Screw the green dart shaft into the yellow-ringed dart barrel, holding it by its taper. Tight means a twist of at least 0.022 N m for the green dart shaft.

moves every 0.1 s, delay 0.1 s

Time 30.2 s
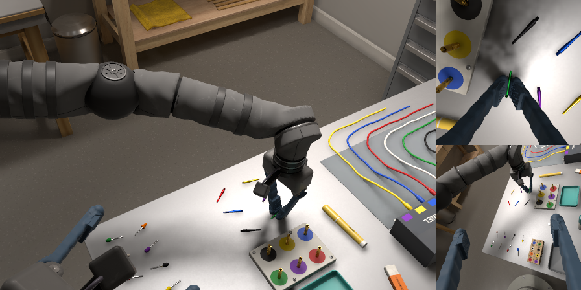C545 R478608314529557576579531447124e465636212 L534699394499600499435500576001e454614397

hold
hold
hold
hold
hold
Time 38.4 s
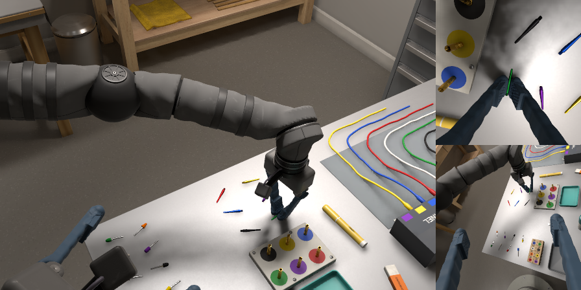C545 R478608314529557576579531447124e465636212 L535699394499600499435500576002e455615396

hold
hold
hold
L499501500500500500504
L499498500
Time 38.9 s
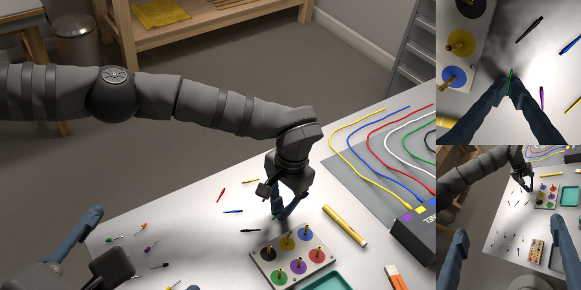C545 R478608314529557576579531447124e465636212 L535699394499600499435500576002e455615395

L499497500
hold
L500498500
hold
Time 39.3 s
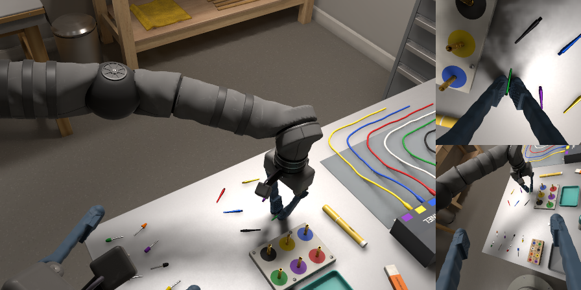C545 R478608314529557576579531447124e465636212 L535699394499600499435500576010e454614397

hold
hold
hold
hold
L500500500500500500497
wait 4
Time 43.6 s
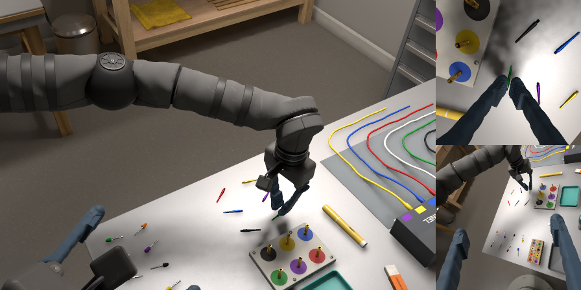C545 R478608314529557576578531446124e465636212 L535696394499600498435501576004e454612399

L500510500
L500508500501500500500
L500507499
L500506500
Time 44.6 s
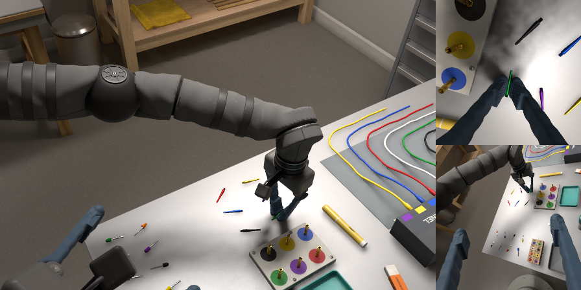C545 R478608314529557576579531447124e465636212 L535700393499600499434500575003e454614396

L489503499501480499500
L484502499501476500500
L479503498500475500500
L477503498499474500500
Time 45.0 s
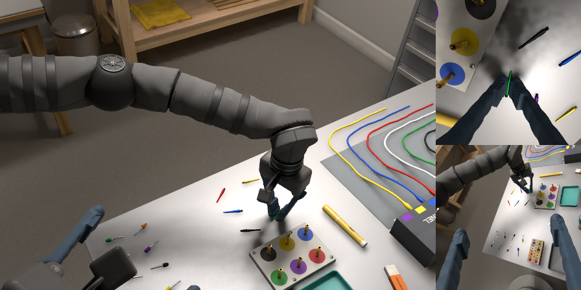C545 R478608314529557577579531447124e464636212 L531700393500600501418500557003e451613406

L478503498499474500500
L481503498499471501500
L487503499499459501500
L492503499500445501500
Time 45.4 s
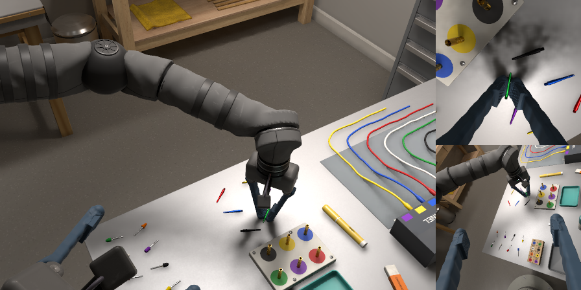C545 R478608314529557577579531447124e464636212 L526700393501600500406500534003e447613414

L496502499500434501500
L498503500500429501500
L499504500500427500500e497512501
L499504500500426500500
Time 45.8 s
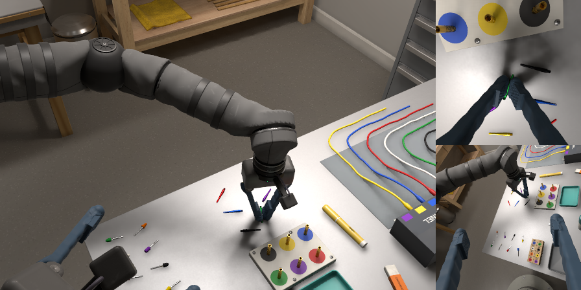C545 R478608314529557576579531447124e465636212 L525699392500600500410500456003e447614415

L499505500500426500500
L499506500500426500500
L499506500500426500500
L499506500500426500500
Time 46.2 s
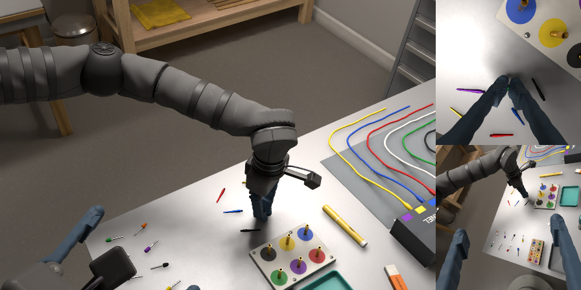C545 R478608314529557576579531447124e465636212 L525699393500600500461500408002e446617415

L498506499499426500500
L498507498499426500500
L498507498499427500500
L499507497500447500500
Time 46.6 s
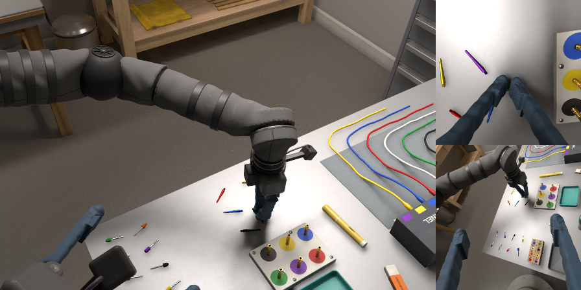C545 R478608314529557576579531447124e465636212 L524699393500600500540500408004e445619415

L499507497500469500500
hold
L500507498
hold
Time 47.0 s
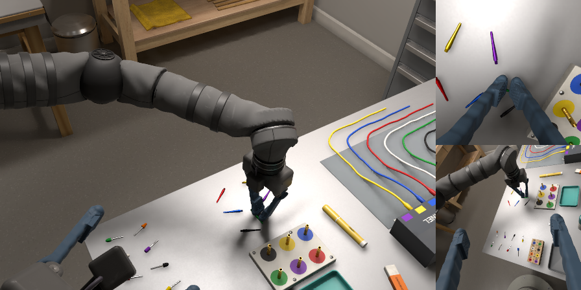C545 R478608314529557576579531447124e465636212 L524699393500600501570501429004e445620415

hold
L500500500500500500500
hold
hold
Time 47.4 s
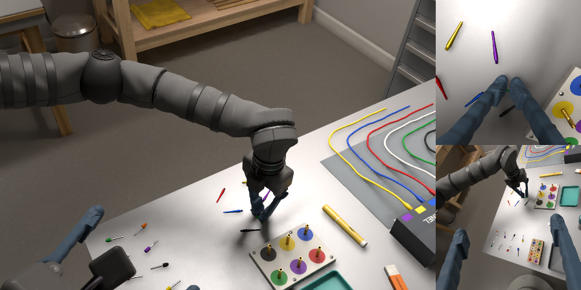C545 R478608314529557576578531446124e464636212 L524699393499600501570501429004e445620415

hold
L501501500
hold
L501499500
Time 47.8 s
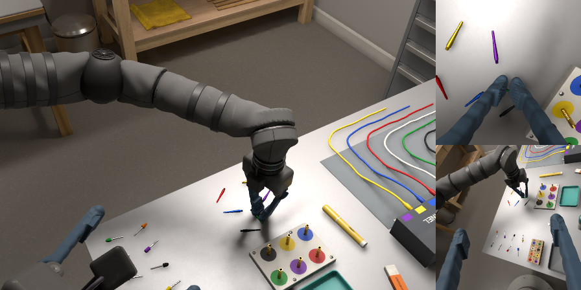C545 R478608314529557576579531447124e465636212 L524699393500600501571501429004e445620415

L500497499499501499500
L495496501499506499500
L487496505499514499500
L485497506500530500500
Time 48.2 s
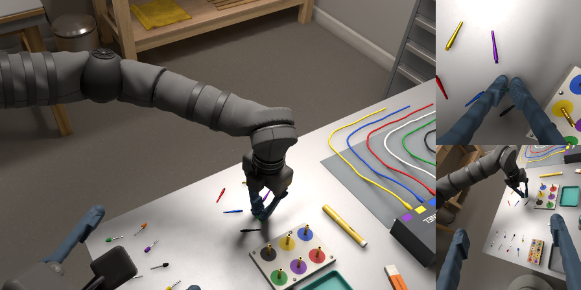C545 R478608314529557577579531447124e465636212 L523698393500600500568500427004e444620418

L489498505500549500500
L495499502500563500500
L498499500500570500500
L499499500500573500500
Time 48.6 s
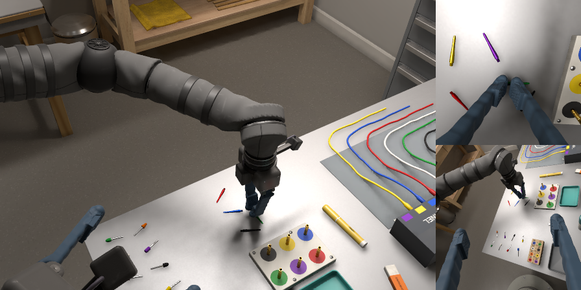C545 R478608314529557577579531447124e465636212 L520697394501600500522500403004e442617422

L500499500500574500500
L500500501500574500500
L500500501500573500500
L500500500500558500500
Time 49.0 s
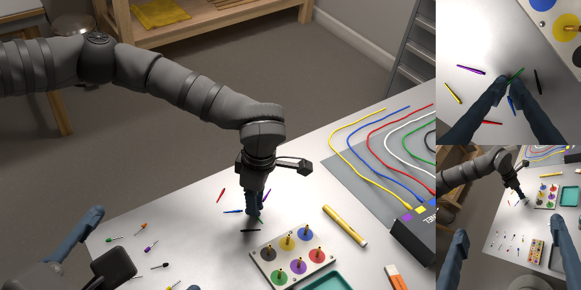C545 R478608314529557576579531447124e465636212 L520697394501600500445500417004e443613422

L500500500500536500500
hold
hold
hold
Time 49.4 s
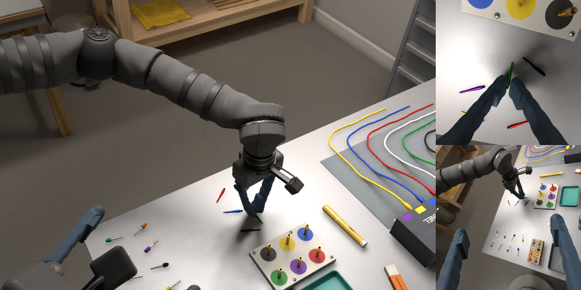C545 R478608314529557576579531447124e465636212 L520697394501600500416500446004e443612422

hold
L500502500500500501500
L500504501
L500505501500499501500
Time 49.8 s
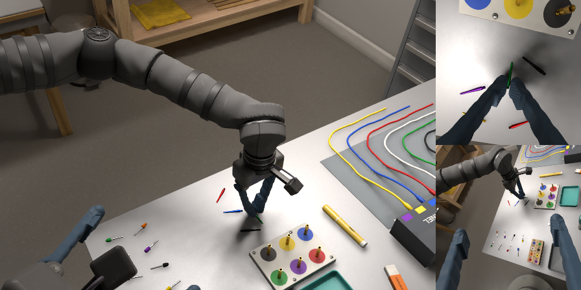C545 R478608314529557576578531447124e465636212 L520698395500600500416500446004e443612421

L500506500
L500505500
L500505500
L500504500
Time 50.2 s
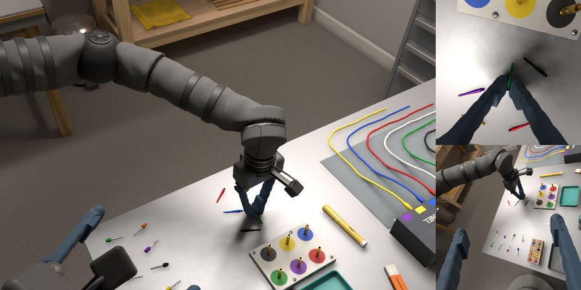C545 R478608314529557576579531447124e465636212 L520700395500600500416499445004e444613421

L500503500
hold
L500502500
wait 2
L502502498500492500500
L503502495500484500500
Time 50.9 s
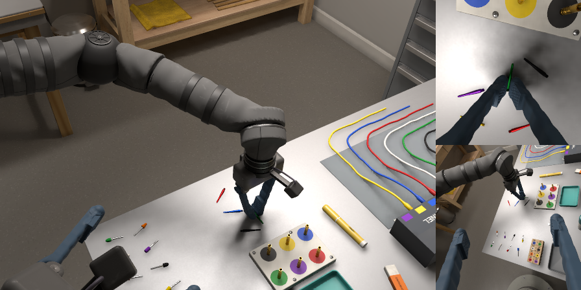C545 R478608314529557576579531447124e465636212 L520700395500600500416500445003e444613421

L505502493500478500500
L506502493500475500500
L507502493500474500500
L507502494500473500500e505508489
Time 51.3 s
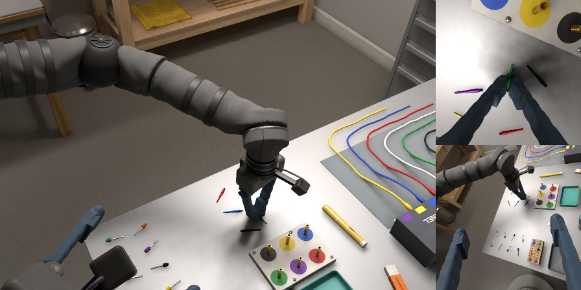C545 R478608314529557576579531447124e465636212 L522700393500600500431500427003e445614418

L508502494500473500500
L508502495500473500500
L508502496501474500500
L508502497501475500500
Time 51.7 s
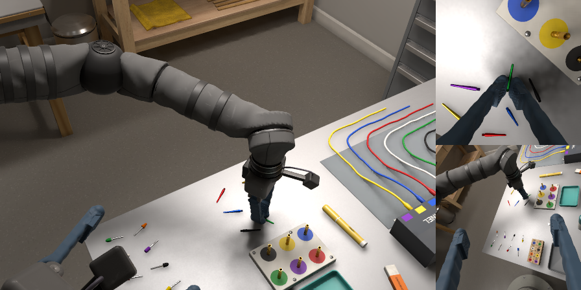C545 R478608314529557576579531447124e465636212 L524700391500600500456499410003e446616415

L506502498500482500500
hold
hold
hold
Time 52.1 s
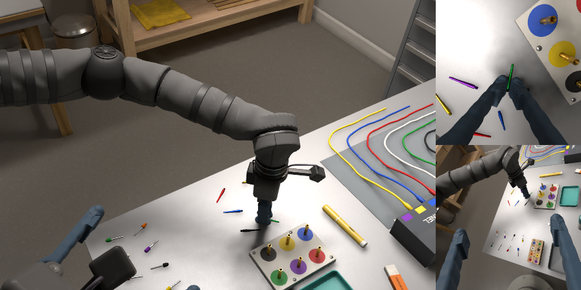C545 R478608314529557576579531447124e465636212 L526700391500600500474500403003e447617413

hold
L501502500500488500500
L501502500500475500500
L500502500500458500500
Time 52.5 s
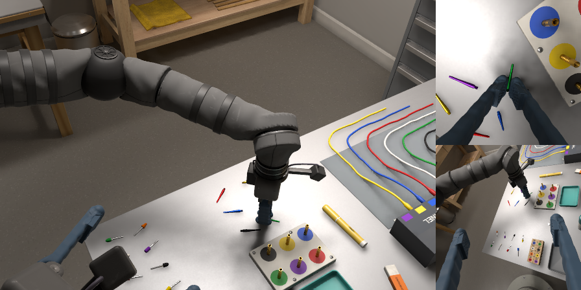C545 R478608314529557576579531447124e465636212 L526700390500600500480500402003e447617413

L500502500501446501500
L499502500500436501500
L499502500500431501500
L499502501501428500500
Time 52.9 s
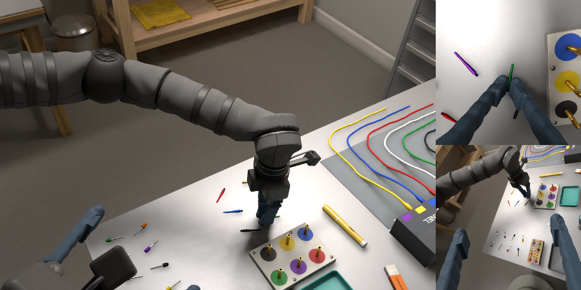C545 R478608314529557576579531447124e465636212 L526700390500600500538500407003e447618412

L499502501501427500500
L499502501501427500500e497513498
L500502502500427500500
L500502501500427500500
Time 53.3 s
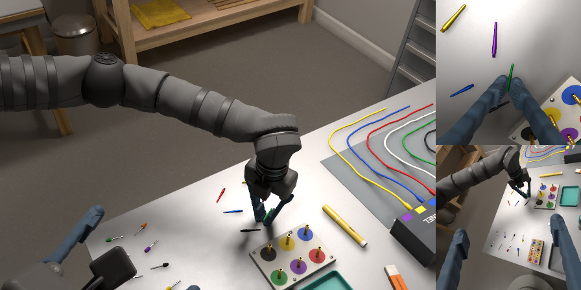C545 R478608314529557577579531447124e465636212 L526700390500600500593500463003e446622412

L500502501500428501500
L500502501500435501500
L500502500500446501500
L499502500501464500500
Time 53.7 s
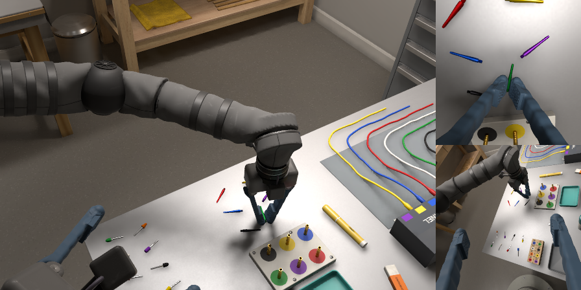C545 R478608314529557576579531447124e465636212 L526700390500600500593500537004e446624411

hold
L499502500500492500500
hold
hold
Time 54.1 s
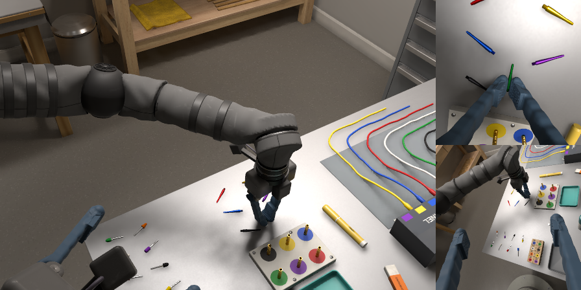C545 R478608314529557576579531447124e465636212 L526700390500600500582500558003e446625411

hold
L498502503
L495502507
L491502512
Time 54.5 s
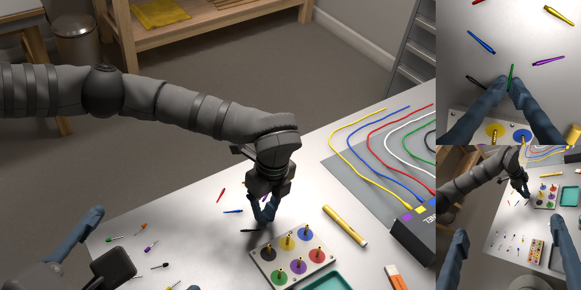C545 R478608314529557576579531447124e465636212 L525700391500600500581500558003e445625412

L488502517
L485502522
L483502525
L481502527
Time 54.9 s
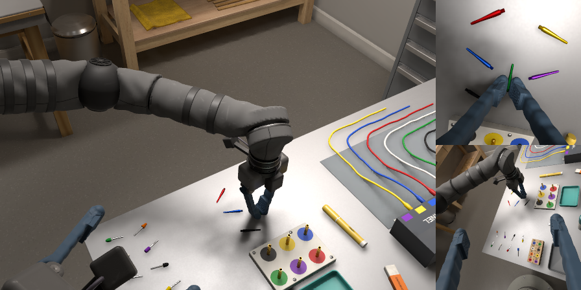C545 R478608314529557577579531447124e465636212 L521700397500600500581500558003e441626419

L480502528
L479502529
L480502529
L480502528
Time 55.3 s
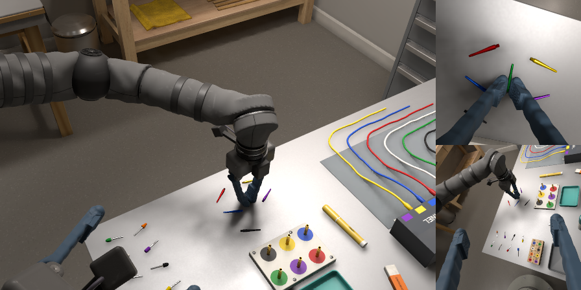C545 R478608314529557577579531447124e464636212 L515700406500600500581500558003e435626427

L481502527500501501500
L482501526
L482502524500502501500
L484501522500504500500
